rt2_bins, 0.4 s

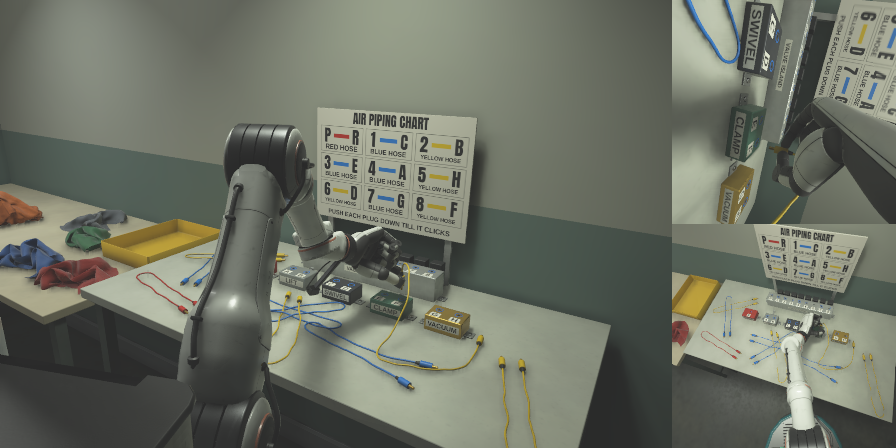R 799 -147 96, 17 -86 -48, 98 20 0, 0, tips 25 51 154, 26 79 157, 9 64 88, -15 61 79, -31 60 72. Base. Camera -350 -231 596, 93 21 -30, 23 -97 1

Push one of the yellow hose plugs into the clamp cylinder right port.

0 130 126 114 130 123 129 255 128 128 128 128 128 128 128 128 128 128 128 128 128 128 128 128 128 128
